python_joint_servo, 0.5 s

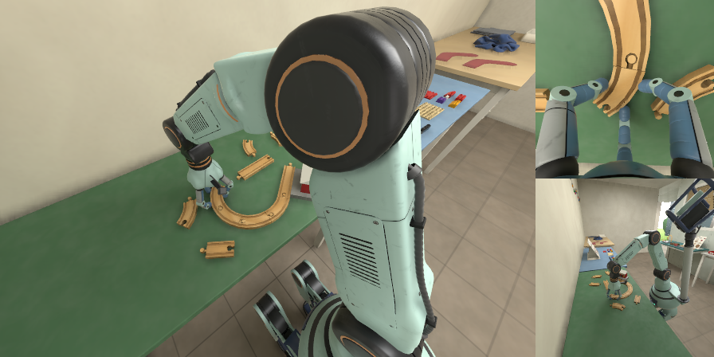R joints -12 9 102 -4 55 -51, 463 89 16, 1 0 -100, 43 90 0, 47, tips 0 -34 146, 26 15 146, -27 15 146. Torso joints 24. Base. Camera 84 163 504, 52 -40 -76, -61 -79 0
arm.servo_j([-0.210, 0.158, 1.785, -0.067, 0.955, -0.886])
arm.gripper.move(0.047)
arm.move_thumb(0.000, -0.034, 0.146)
arm.move_index(0.026, 0.015, 0.146)
arm.move_middle(-0.027, 0.015, 0.146)
torso.move(0.024)
base.move(0.000, 0.000, 0.000)

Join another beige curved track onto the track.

arm.servo_j([-0.210, 0.156, 1.785, -0.067, 0.957, -0.886])
arm.gripper.move(0.049)
arm.move_thumb(0.000, -0.035, 0.146)
arm.move_index(0.027, 0.015, 0.146)
arm.move_middle(-0.028, 0.015, 0.146)
